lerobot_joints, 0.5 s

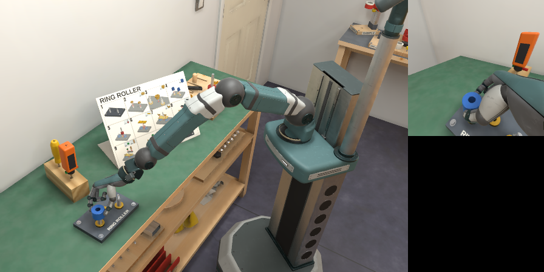R joints -1 59 72 -4 54, 841 50 86, 41 50 -77, 77 -64 0, 23, tips 16 20 124, 16 72 125, 6 45 63. Torso joints 670. Base. Camera 912 993 1133, -33 -71 -62, -92 38 7
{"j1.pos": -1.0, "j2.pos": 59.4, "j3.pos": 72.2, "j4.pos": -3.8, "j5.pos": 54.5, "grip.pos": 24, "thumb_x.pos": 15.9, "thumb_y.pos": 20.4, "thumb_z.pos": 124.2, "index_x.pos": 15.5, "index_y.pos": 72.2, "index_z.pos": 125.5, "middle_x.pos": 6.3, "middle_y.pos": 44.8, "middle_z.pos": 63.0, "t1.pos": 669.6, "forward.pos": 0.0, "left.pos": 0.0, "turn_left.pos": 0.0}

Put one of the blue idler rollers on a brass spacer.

{"j1.pos": -1.0, "j2.pos": 61.3, "j3.pos": 71.6, "j4.pos": -5.2, "j5.pos": 54.5, "grip.pos": 8, "thumb_x.pos": 18.2, "thumb_y.pos": 38.4, "thumb_z.pos": 120.1, "index_x.pos": 17.6, "index_y.pos": 54.2, "index_z.pos": 121.3, "middle_x.pos": 6.3, "middle_y.pos": 44.8, "middle_z.pos": 62.9, "t1.pos": 669.7, "forward.pos": 0.0, "left.pos": 0.0, "turn_left.pos": 0.0}
